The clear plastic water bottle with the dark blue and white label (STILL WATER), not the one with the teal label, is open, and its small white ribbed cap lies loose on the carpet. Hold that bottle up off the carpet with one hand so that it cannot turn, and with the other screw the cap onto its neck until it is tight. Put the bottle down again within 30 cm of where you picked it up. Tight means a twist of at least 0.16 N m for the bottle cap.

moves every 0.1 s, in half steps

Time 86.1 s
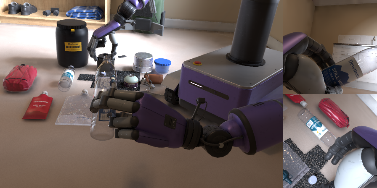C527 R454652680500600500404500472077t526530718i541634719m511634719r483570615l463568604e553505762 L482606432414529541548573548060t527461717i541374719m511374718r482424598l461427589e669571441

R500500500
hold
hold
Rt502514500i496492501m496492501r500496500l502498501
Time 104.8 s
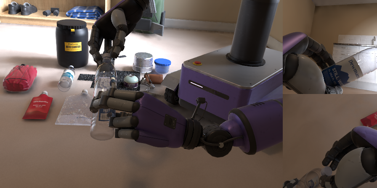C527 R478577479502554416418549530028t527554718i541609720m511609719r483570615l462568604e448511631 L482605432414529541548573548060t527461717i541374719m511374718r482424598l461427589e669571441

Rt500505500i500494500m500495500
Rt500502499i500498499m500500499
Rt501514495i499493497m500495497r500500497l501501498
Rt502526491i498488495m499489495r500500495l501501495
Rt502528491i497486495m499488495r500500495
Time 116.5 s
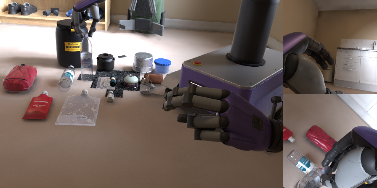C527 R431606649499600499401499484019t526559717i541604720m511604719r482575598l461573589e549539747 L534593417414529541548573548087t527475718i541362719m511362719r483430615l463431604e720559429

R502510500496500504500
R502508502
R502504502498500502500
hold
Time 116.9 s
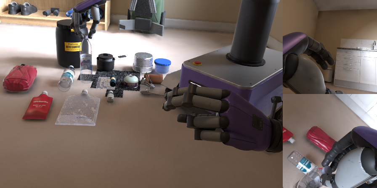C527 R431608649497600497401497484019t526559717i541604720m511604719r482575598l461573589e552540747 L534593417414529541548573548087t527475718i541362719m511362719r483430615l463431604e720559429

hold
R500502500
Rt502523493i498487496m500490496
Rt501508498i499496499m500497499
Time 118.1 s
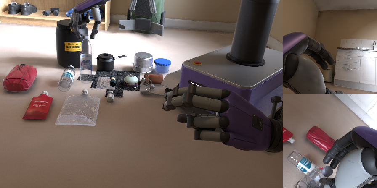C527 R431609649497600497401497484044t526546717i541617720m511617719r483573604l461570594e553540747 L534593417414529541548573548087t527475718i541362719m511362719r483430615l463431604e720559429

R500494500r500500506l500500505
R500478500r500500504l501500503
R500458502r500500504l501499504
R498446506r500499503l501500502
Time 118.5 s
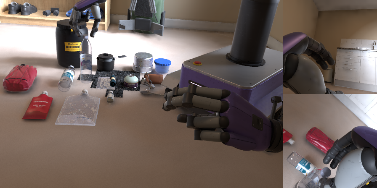C527 R431604649497600497401496484044t526547717i541617720m511617719r483572613l462569602e552539747 L534593417414529541548573548087t527475718i541362719m511362719r483430615l463431604e720559429

R495444510r500499502l501499502e465478507
R489442517r500499502e463474509
R484436525e463474509
R477432532e463474509
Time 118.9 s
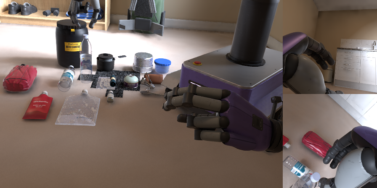C527 R429592652496600497401496484044t526547717i541617720m511617719r483571616l463568604e550534750 L534593417414529541548573548087t527475718i541362719m511362719r483430615l463431604e720559430

R475430538e463472509
R473428540e461470509
R475434538e461474507
R482456523e464482503
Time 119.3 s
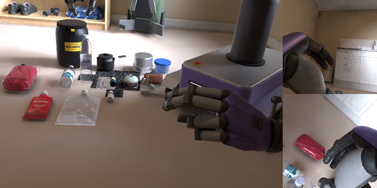C527 R423577660497600496401496483044t526547717i541617720m511617719r483571616l463568604e548530752 L534593417414529541548574548087t527475718i541362719m511362719r483430615l463431604e720559430

R493484510e470490500
R498500502502502500500e474494498
Re476494498
hold
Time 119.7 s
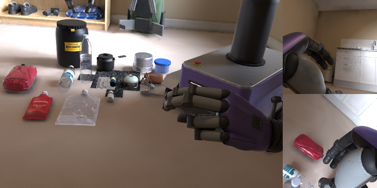C527 R422575661497600497401497484044t526547717i541617720m511617719r483571616l463568604e547529752 L534593417414529541548573548087t527475718i541362719m511362719r483430615l463431604e720559430

hold
R502498502
hold
R502496504
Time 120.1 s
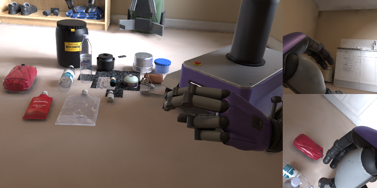C527 R423575661497600497401497484044t526547717i541617720m511617719r483571616l463568604e547529752 L534593417414529541548573548087t527475718i541362719m511362719r483430615l463431604e720559430

hold
hold
hold
hold
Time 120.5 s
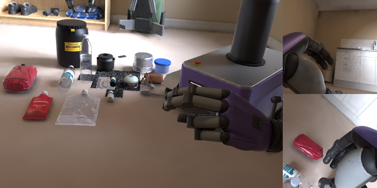C527 R423575662497600497401497484044t526547717i541617720m511617719r483571616l463568604e547529752 L534593417414529541548573548087t527475718i541362719m511362719r483430615l463431604e720559430

hold
hold
hold
hold
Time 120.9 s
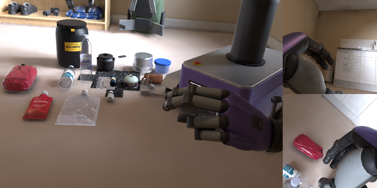C527 R423575662497600497401497484044t526547717i541617720m511617719r483571616l463568604e547529752 L534593417414529541548573548087t527475718i541362719m511362719r483430615l463431604e720559430

hold
hold
hold
hold
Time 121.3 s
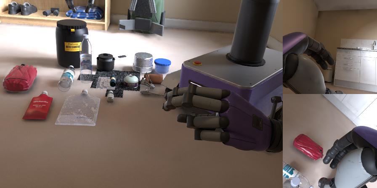C527 R423575662497600497401497484044t526547717i541617720m511617719r483571616l463568604e547529752 L534593417414529541548573548087t527475718i541362719m511362719r483430615l463431604e720559430

hold
hold
hold
hold
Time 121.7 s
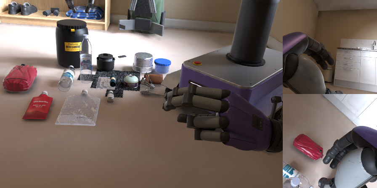C527 R423575662497600497401497484044t526547717i541617720m511617719r483571616l463568604e547529752 L534593417414529541548573548087t527475718i541362719m511362719r483430615l463431604e720559430

done
